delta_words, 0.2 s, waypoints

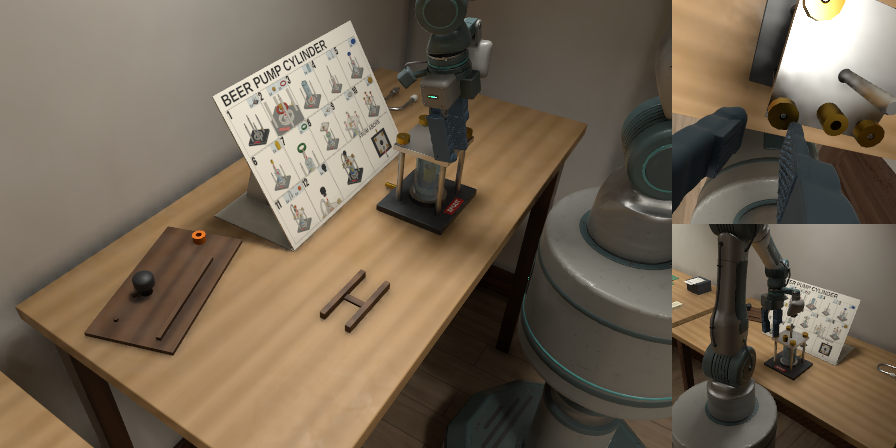R 206 521 875, 21 98 2, 55 -13 83, 32. Base. Camera 695, 0 62 78, 100 0 0

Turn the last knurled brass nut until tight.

R left 10 down 4 near 12 tipaway 0 B500501500
